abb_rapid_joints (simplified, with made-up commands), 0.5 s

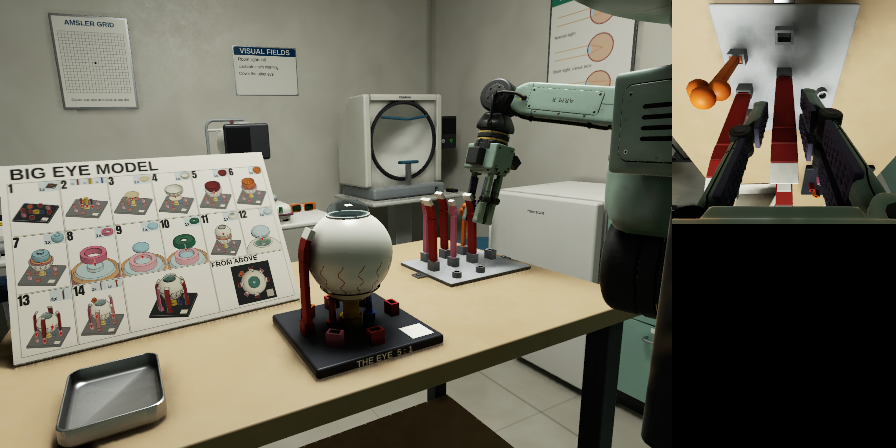R joints 65 109 -80 89 -56 95 109, 716 -100 114, -4 26 -96, -99 -17 0, 31. Torso joints 581. Base. Camera -59 412 282, 95 -25 -20, -26 -96 -4
MoveAbsJ [65.4,109.5,-79.7,88.7,-55.8,95.4,109.2], v10, fine, tool0;
g_MoveTo 31.1;
Set_torso [581.3];
Set_base [0.0,0.0,0.0];

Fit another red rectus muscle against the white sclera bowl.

MoveAbsJ [66.3,106.9,-82.3,92.2,-58.4,91.7,109.5], v100, fine, tool0;
g_MoveTo 15.1;
Set_base [0.0,0.1,0.0];
